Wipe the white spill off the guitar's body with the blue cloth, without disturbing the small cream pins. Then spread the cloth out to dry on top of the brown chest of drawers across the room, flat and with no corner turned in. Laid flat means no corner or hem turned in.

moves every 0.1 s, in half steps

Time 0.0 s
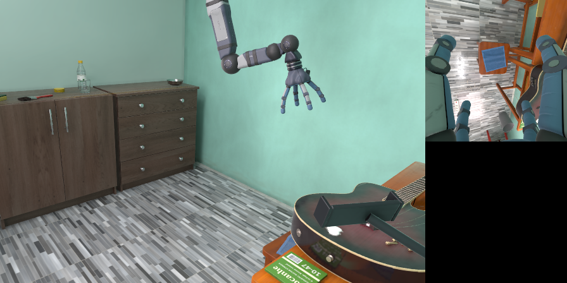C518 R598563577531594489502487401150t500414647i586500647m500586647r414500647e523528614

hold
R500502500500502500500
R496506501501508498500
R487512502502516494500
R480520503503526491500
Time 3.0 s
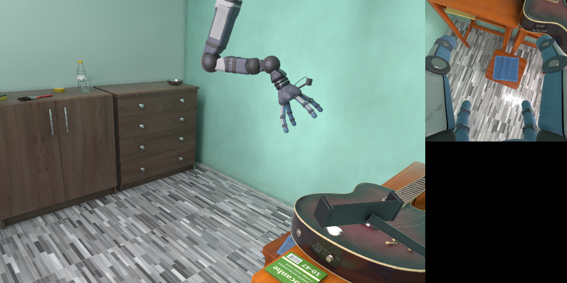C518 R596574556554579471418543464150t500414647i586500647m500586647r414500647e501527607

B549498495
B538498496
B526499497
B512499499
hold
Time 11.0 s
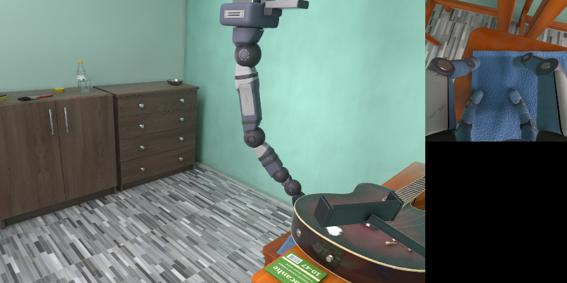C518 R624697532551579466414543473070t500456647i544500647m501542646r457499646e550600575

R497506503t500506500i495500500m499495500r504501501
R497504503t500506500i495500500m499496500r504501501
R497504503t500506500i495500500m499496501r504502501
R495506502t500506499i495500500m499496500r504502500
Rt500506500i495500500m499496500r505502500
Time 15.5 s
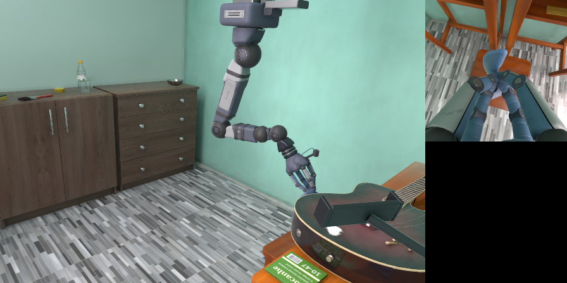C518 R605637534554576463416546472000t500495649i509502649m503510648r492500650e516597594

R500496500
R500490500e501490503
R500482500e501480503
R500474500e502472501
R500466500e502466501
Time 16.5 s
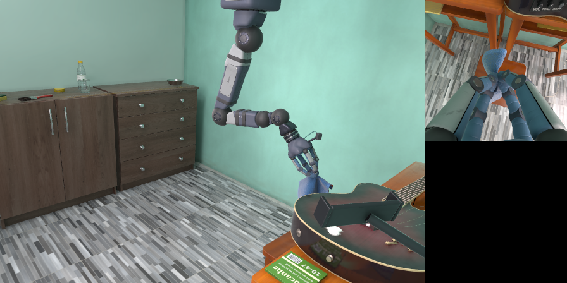C518 R605619534554576463416546472000t500495649i509502649m503510648r492500650e516582594

R500458500e500458500
R500458500e501458503
R500458500e501458503
R500460500e500458500
R500458500e500458500
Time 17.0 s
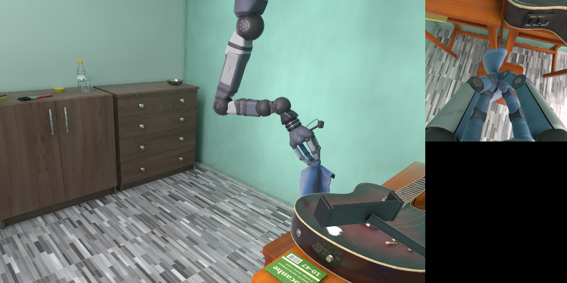C518 R605608534554576463416546472000t500495649i509502649m503510648r492500650e516571594

R500456500e502458501
R500458500e501458503
R500458500e502458501
R500460500e500458500
R500458500e500458500
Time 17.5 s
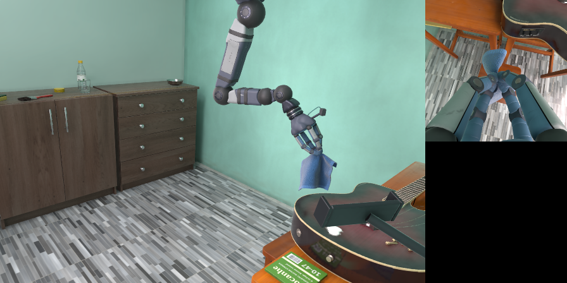C518 R605596534554576463416546472000t500495649i509502649m503510648r492500650e516559594

R500460500e501458503
R500460500e501458503
R500458500e500458500
R500458500e500458500
R500458500e502458501
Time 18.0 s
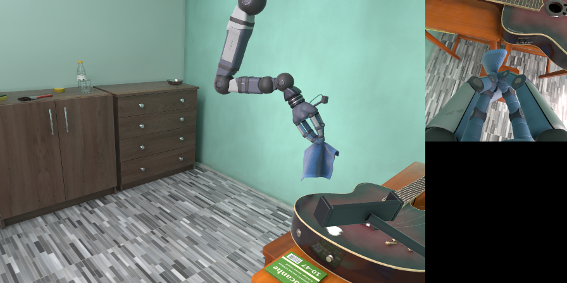C518 R605585534554576463416546472000t500495649i509502649m503510648r492500650e516548594

R500460500e502458501
R500458500e500458500
R500458500e500458500
R500458500e502458501
R500458500e502458501
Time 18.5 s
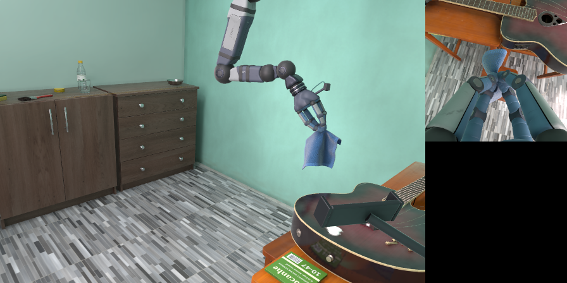C518 R605573534554576463416546472000t500495649i509502649m503510648r492500650e516536594

R500458500e500458500
R500462500e499458502
R500470500e499458502
R500478500e499466502
R500486500e499480502
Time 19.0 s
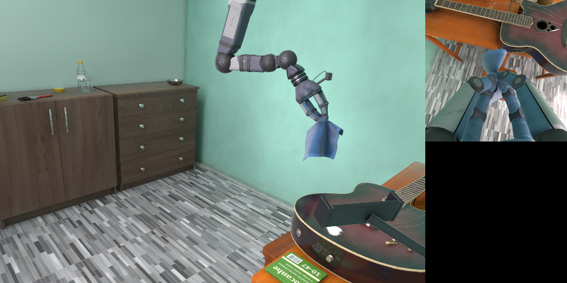C518 R605565534554576463416546472000t500495649i509502649m503510648r492500650e516525594

hold
hold
hold
hold
hold
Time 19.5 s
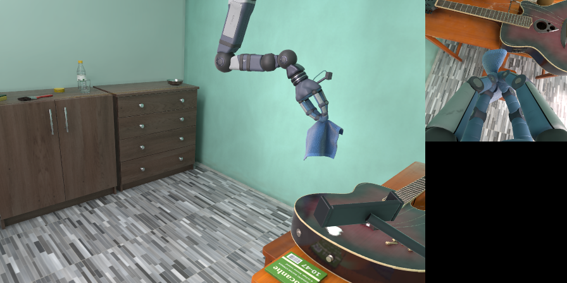C518 R605564534554576463416546472000t500495649i509502649m503510648r492500650e516524594

B502498498
R500498500 B509492491
B520483482
B531473473
B539466465
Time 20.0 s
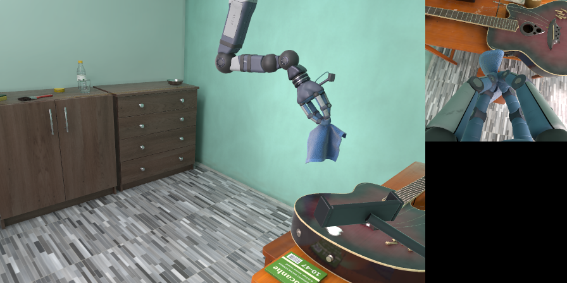C518 R602564516551576459414546477000t500495649i509502649m503510648r492500650e516524584

B543463461
B543462461
B541465464
Ri456499461 B535470469
B526478476
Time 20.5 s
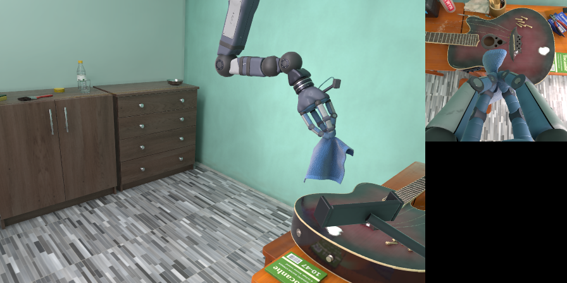C518 R591564479545576453412546489000t500495649i509501649m503510648r492500650e516524558

B515487486
hold
hold
hold
hold
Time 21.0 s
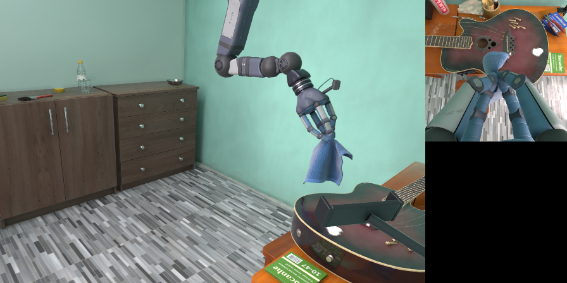C518 R590564476545576452412546490000t500495649i509501649m503510648r492500650e515524553

hold
hold
R497512473500514500500
R493526449502528501500
R494530439502532501500
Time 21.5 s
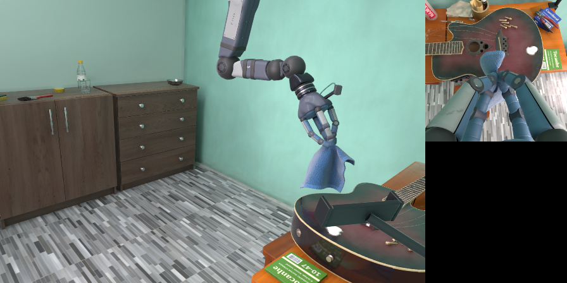C518 R589568469538576448411546502000t500495649i509501648m503510648r492500650e517526549

R493530438499532502500
R491530437499532502500
R491528442501530503500
R494518464502520501500
R498506489500508500500
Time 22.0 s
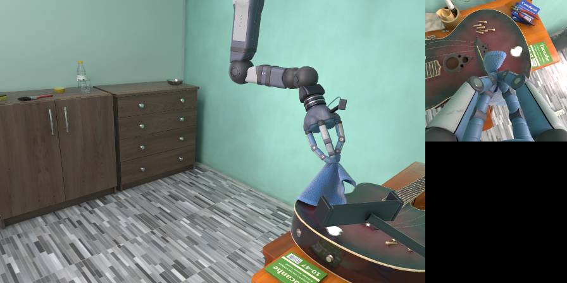C518 R587574455525577441414545523000t500495649i509501648m504510648r492500650e528528540

hold
hold
hold
hold
hold
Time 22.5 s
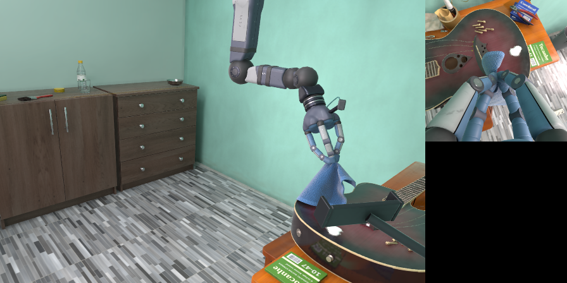C518 R587574456524577440414545523000t500495648i509501648m504510648r492500650e528528540

R500500494
R491504467
R481508440
R475508427
R472510429
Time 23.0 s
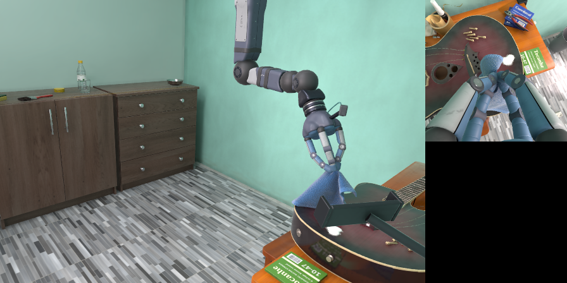C518 R583576443524577440414545523000t500495648i509501648m504510648r492500650e532528537

R473516433
R477522439
R483528447
R485534454
R485538459
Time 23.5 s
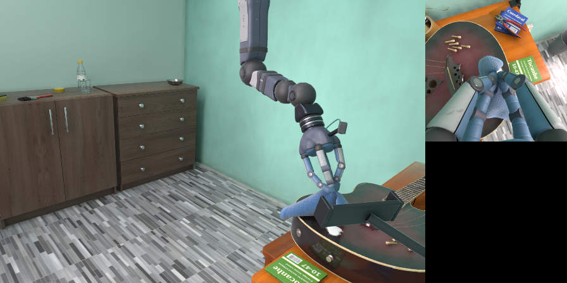C518 R578584427524577441414545523000t500495648i509501648m504510648r492500650e537528527

R485538459
R488538462
R488536468
R493532478
R496526488
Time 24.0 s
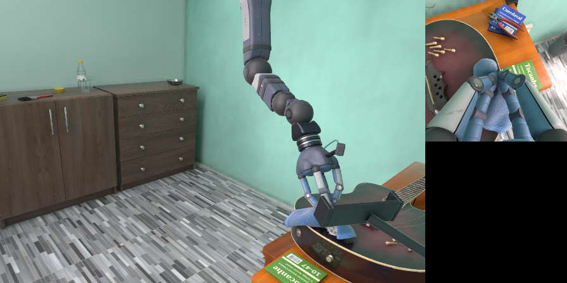C518 R575593419524577440414545523000t500495648i509501648m504510648r492500650e539526517

R499518497
R498510499
R500508500
R501508498
R500508500
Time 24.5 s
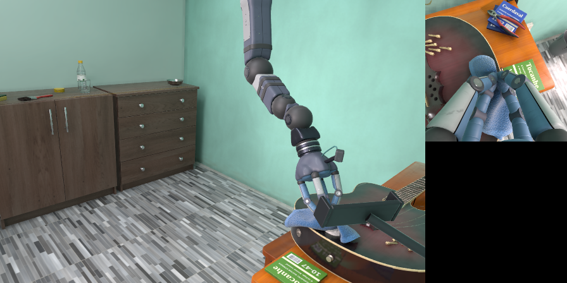C518 R575596418524577440414545523000t500495648i509501648m504510648r492500650e539525516

R500508500
R499508502
R499508502
R500508500
R500506500
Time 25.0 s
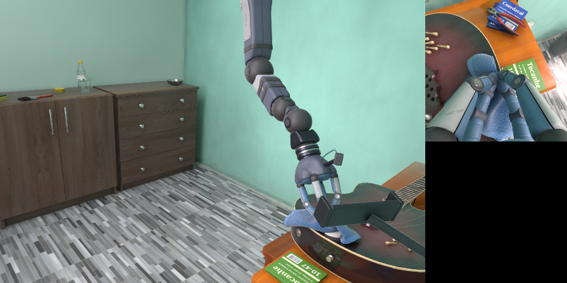C518 R575598418524576440414545523000t500495648i509501648m504510648r492500650e540525515

R500508500
R499510502
R500506500
R500506500
R500506500
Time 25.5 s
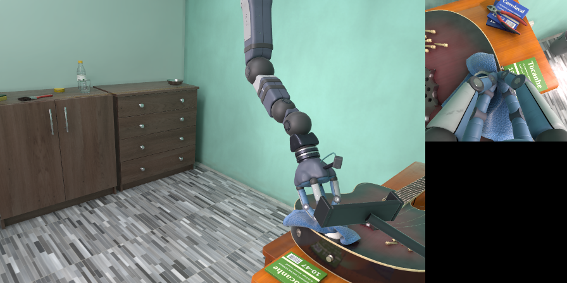C518 R575600419524577440414545523000t500495648i509501648m504510648r492500650e540525514

R500504500
R501502498
R501502498
R500504500
hold
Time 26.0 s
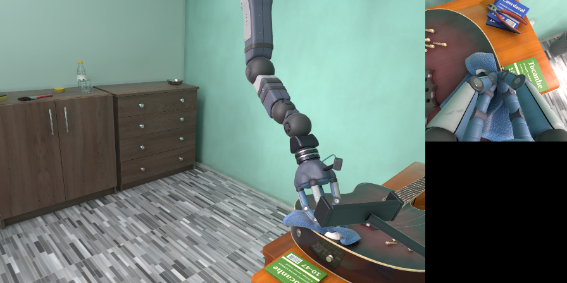C518 R575601419524577440414545523000t500495648i509501648m504510648r492500650e540525513

R500504500
R500504500
R500504500
R500504500
R500504500
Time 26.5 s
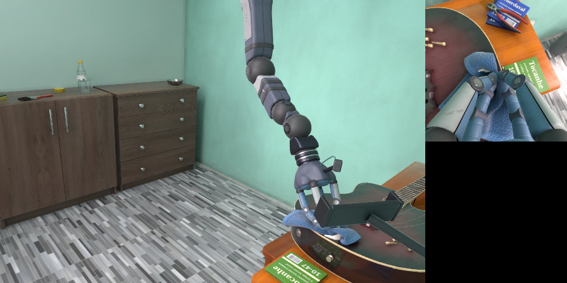C518 R575602418524576440414545523000t500495649i509501648m504510648r492500650e540525513

R499504502
R499504502
R500504500
R500504500
R500504500
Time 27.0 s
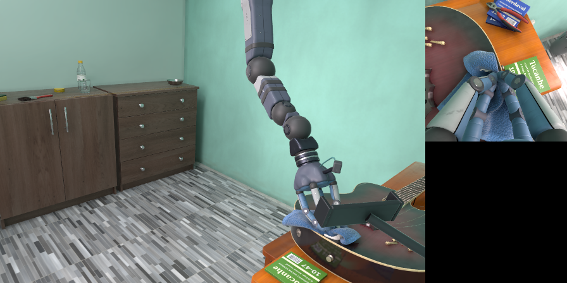C518 R575603419524576440414545523000t500495649i509501648m504510648r492500650e540524512

hold
hold
hold
R504502501
R508502501
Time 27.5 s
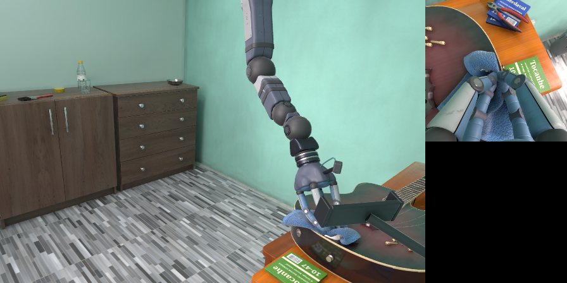C518 R575603419524576440414545523000t500495649i509501648m504510648r492500650e541524512

R511502500
R511502500
R511502500
R513502500
R513502500
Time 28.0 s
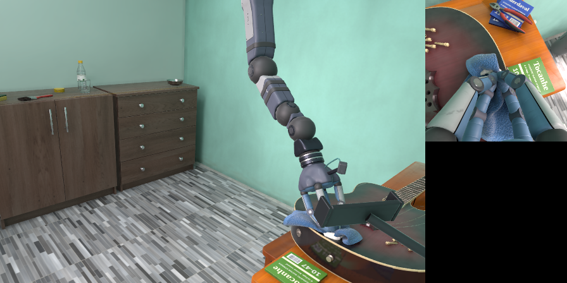C518 R578603418524577440414545523000t500495649i509501648m504510648r492500650e542524511

R511500500
R511500500
R513502500
R513502500
R511498500
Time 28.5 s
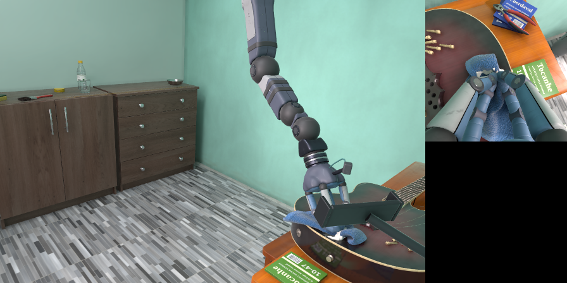C518 R581603418524577440414545523000t500495649i509501648m504510648r492500650e543524510

R508484503
R506466508
R503458514
R503456516
R505456534500496500500
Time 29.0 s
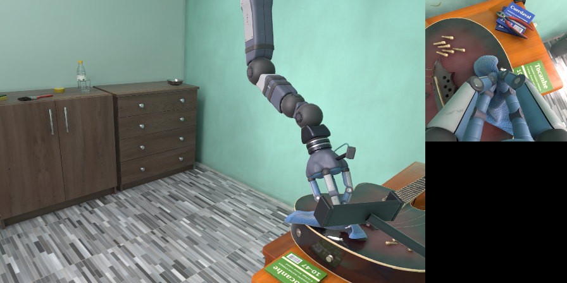C518 R582594422524577441414545523000t500495649i509501648m504510648r492500650e542526517

R506456553500490500500
R507458568500488500500
R510458574498486499500
R510460578498486499500
R508460577498486499500
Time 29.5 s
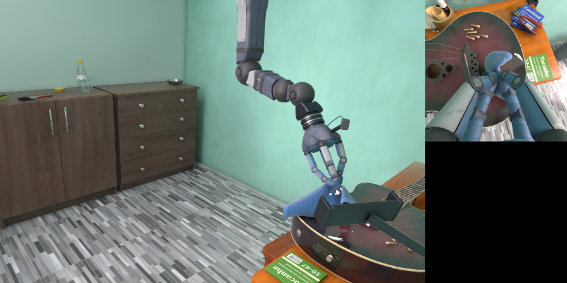C518 R585582442531576443412545512000t500495649i509501648m504510648r492500650e534528534

R509460575500486500500
R509460575501486498500
R511460576501486498500
R509460575500486500500
R511460576498484499500
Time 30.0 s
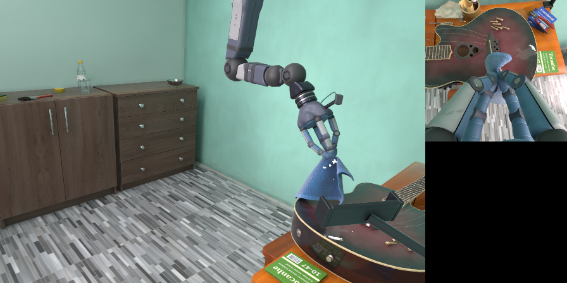C518 R587571463539576448411546500000t500495649i509501648m504510648r492500650e524527548

R509464571498486499500
R505478544500492500500
R503492514
hold
hold
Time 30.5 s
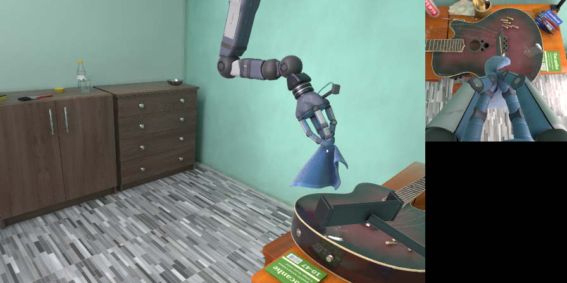C518 R588567471542576450411546495000t500495649i509501648m504510648r492500650e518525553

hold
hold
hold
R500502494
R495508466500506500500
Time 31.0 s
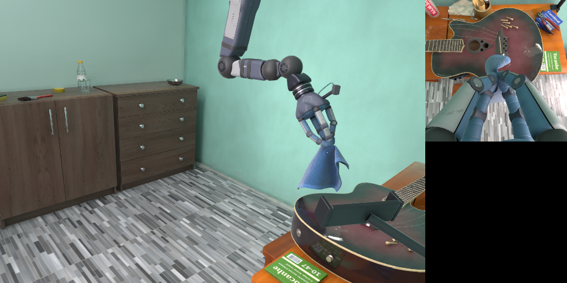C518 R588567469541576449411546496000t500495649i509501648m504510648r492500650e518525552

R489516436500514500500
R486518421500516500500
R484520420502516501500
R484520420502518501500
R486520421500518500500
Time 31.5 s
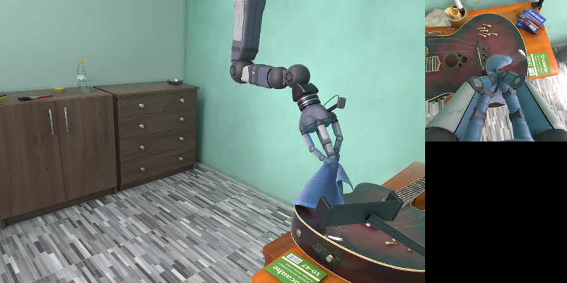C518 R584572448533576444412546510000t500495649i509501648m504510648r492500650e529528542

R486518421500516500500
R483518422499516502500
R485522424499516502500
R485528429500516500500
R484532437
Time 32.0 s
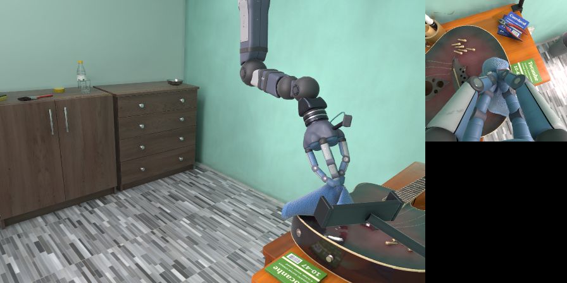C518 R580579427525576440414545522000t500495649i509501648m504510648r492500650e537528527

R485534448
R485538454
R486540457
R485542459
R488540464
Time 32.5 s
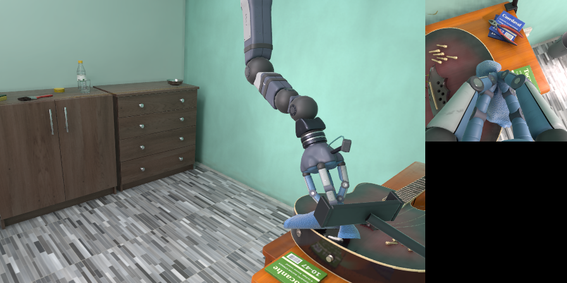C518 R576590414525576440414545522000t500495649i509501648m504510648r492500650e540525515

R490534475
R496528488
R499522496
R500514500
R500512500
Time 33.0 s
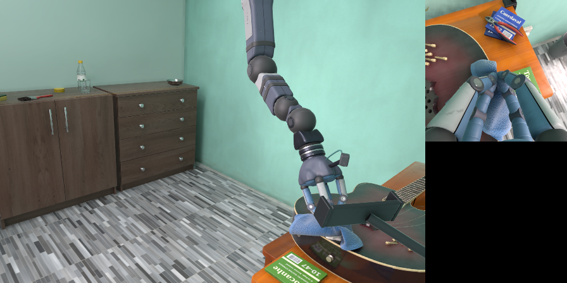C518 R575596412525576440414545522000t500495649i509501648m504510648r492500650e541523509

R500512500
R500510500
R499512502
R500512500
R500512500
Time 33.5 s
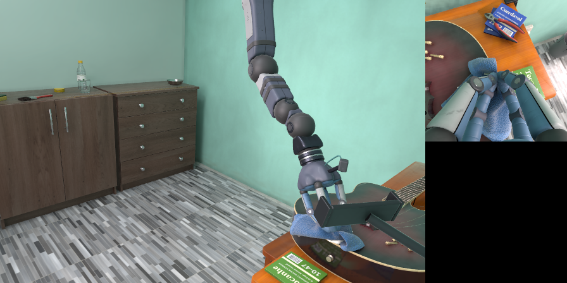C518 R575600412525576440414545522000t500495649i509501648m504510648r492500650e541523507

R500510500
R500510500
R500506500
R500506500
R500506500
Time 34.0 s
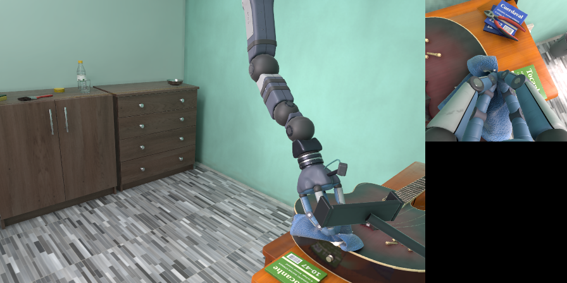C518 R575602412525576440414545522000t500495649i509501648m504510648r492500650e542522506

R500504500
R499506502
R500506500
R500506500
R499506502
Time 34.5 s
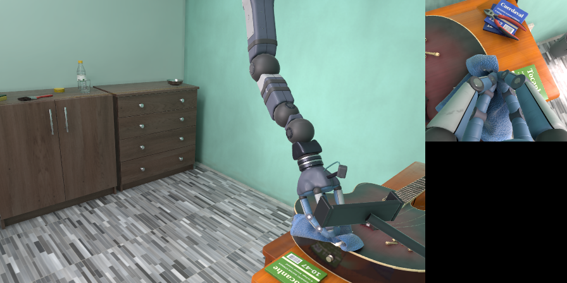C518 R575603412525576440414545522000t500495649i509501648m504510648r492500650e542522505

R500506500
R500506500
hold
R499504502
hold
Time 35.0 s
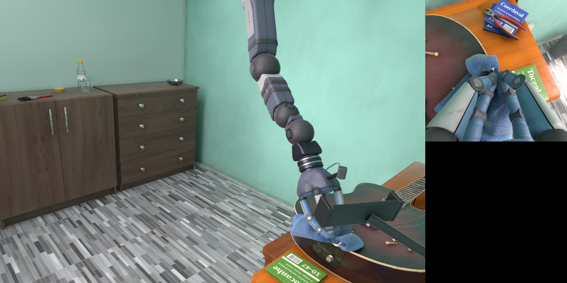C518 R575604412525576440414546522000t500495649i509501648m504510648r492500650e542521504

hold
hold
hold
R503504503
R508504503
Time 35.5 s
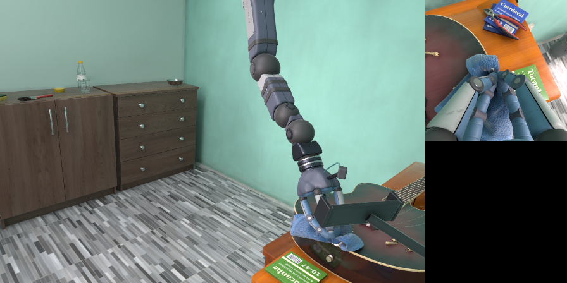C518 R576604412525576440414545522000t500495649i509501648m504510648r492500650e542521504

R511504504502500501500
R513502505
R515502505
R513504505
R513504505
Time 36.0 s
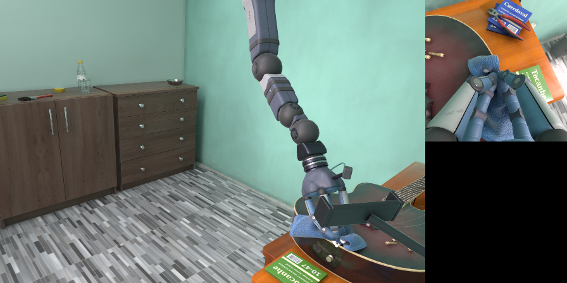C518 R579604412524576440414545523000t500495649i509501648m504510648r492500650e544521504

R513502505
R513502507
R510502508
R510504508
R511504510
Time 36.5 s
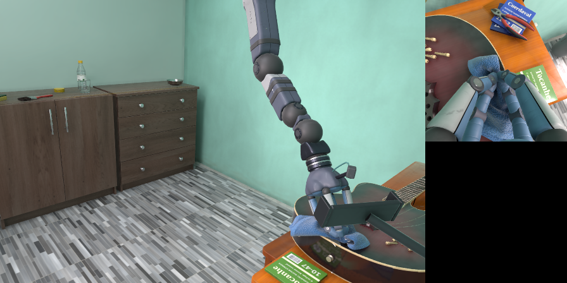C518 R581604414524576440414545523000t500495649i509501648m504510648r492500650e545521504

R511502510
R509502512
R507502511
R509504512
R509504512
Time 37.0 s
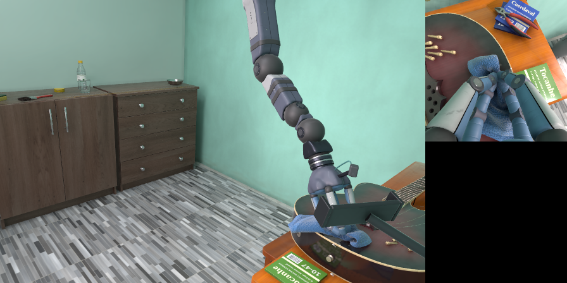C518 R584604416524576440414545523000t500495649i509501648m504510648r492500650e545522507

R507500511
R506484513
R504466512
R503458514
R503458516
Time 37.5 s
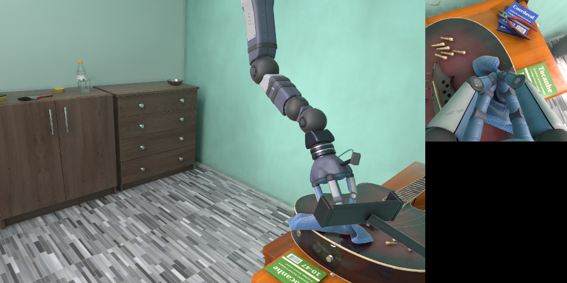C518 R585597420524577441414545523000t500495649i509501648m504510648r492500650e544524513

R504456536500496500500
R506454555500490500500
R504458572498488499500
R505458574498486499500
R506460579500486500500
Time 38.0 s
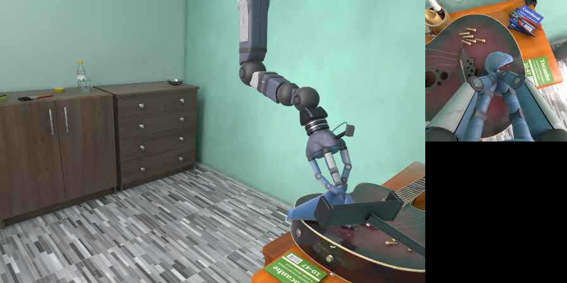C518 R586584437530576443412545514000t500495649i509501648m504510648r492500650e536528529

R506460579500486500500
R504460578498486499500
R504460578499486497500
R506460579501486498500
R506462579500486500500
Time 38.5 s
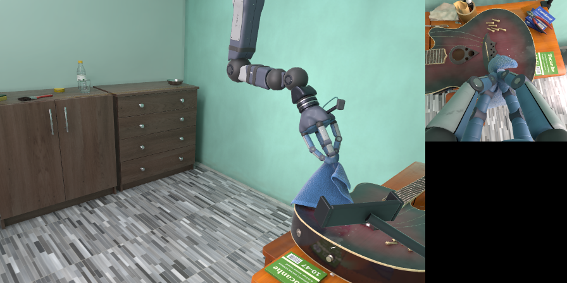C518 R587573459538576447411546502000t500495649i509501648m504510648r492500650e526527546

R507462577500486500500
R506464572500486500500
R503476544
R501492515
hold
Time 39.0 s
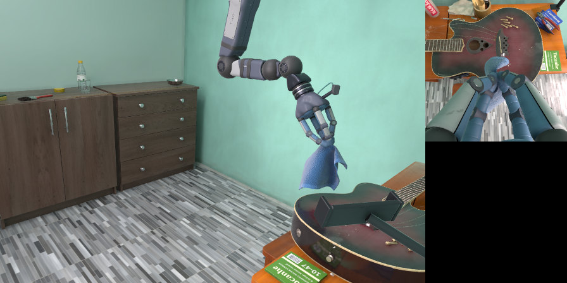C518 R588567471542576450411546495000t500495649i509501648m504510648r492500650e518525552

hold
hold
hold
hold
hold
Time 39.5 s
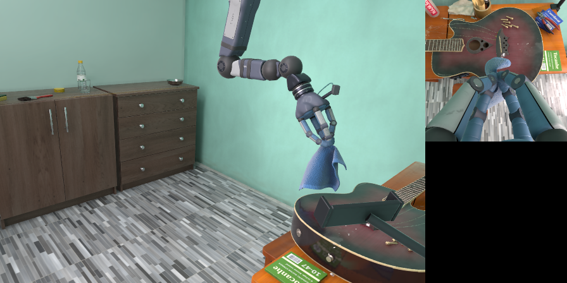C518 R588567471542576450411546495000t500495649i509501648m504510648r492500650e518525552

hold
hold
hold
hold
hold
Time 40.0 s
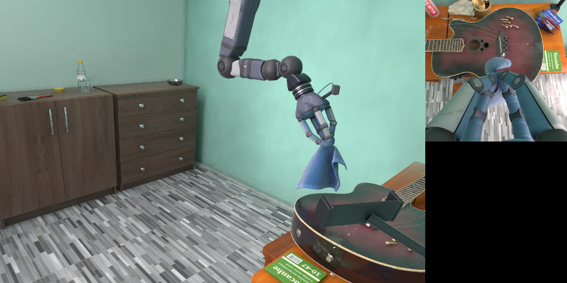C518 R588567471542576450411546495000t500495649i509501648m504510648r492500650e518525552

hold
hold
hold
hold
hold
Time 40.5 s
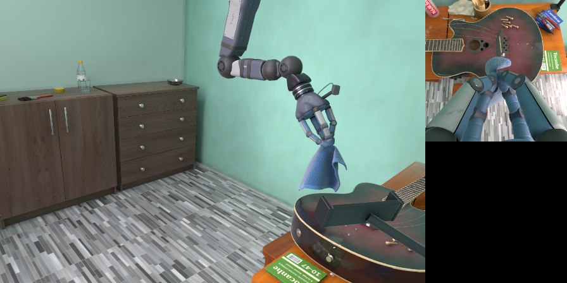C518 R588567471542576450411546495000t500495649i509501648m504510648r492500650e518525552

hold
hold
hold
hold
hold
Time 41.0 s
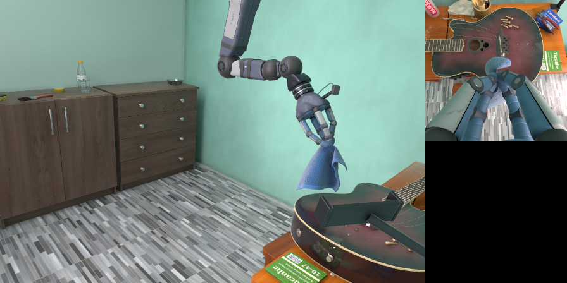C518 R588567471542576450411546495000t500495649i509501648m504510648r492500650e518525552

hold
hold
hold
hold
hold
